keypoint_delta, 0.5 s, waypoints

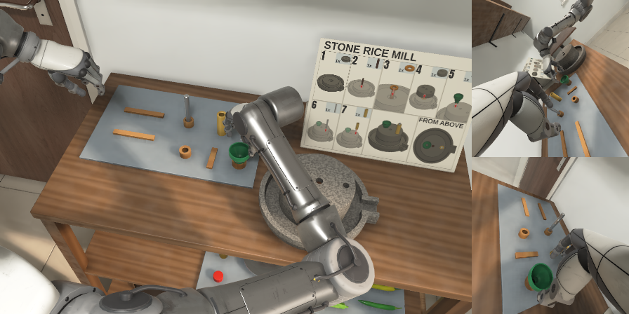R 29 837 719, 0 100 1, -61 -1 79, 46, tips 12 8 134, 16 94 135, 7 47 80, -11 43 71. L -323 698 750, 24 95 20, -97 22 10, 18, tips 15 -26 134, 17 -75 135, 7 -47 80, -11 -44 72. Camera 934, 2 78 63, 100 -2 0

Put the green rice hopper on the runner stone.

R500500500497500504503500497t500501500i500500500m500499499r500500499 L462518514493501500502499499t500500500i499500500m500500500r500500500
